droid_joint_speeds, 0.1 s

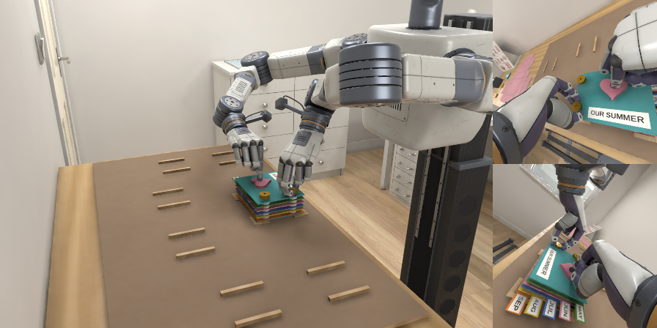R joints 73 51 -91 107 141 -33 -74, 461 -35 76, 0 51 -86, 0 86 51, 0, tips 21 44 81, 17 50 125, 6 43 75, -10 40 66, -22 39 60. L joints 101 15 -109 126 68 -101 147, 409 49 74, 0 -1 -100, -82 -58 0, 21, tips 16 -30 124, 23 -65 125, 6 -66 125, -10 -40 65, -21 -39 59. Torso joints 670. Base. Camera 815 876 518, -31 -87 -39, -94 34 -2

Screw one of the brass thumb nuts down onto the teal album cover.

[0.01, -0.01, -0.01, 0.01, -0.01, 0.01, 0.01, 1.00, 0.000, 0.000, 0.000, 0.000, 0.000, 0.000, 0.000, 0.000, 0.000, 0.000, 0.000, 0.000, 0.000, 0.000, 0.000, 0.00, 0.01, 0.00, 0.01, 0.00, 0.00, 0.00, 0.97, 0.000, 0.000, 0.000, 0.000, 0.000, 0.000, 0.000, 0.000, 0.000, 0.000, -0.001, -0.011, 0.006, 0.003, -0.015, 0.000, 0.000, 0.000, 0.00]
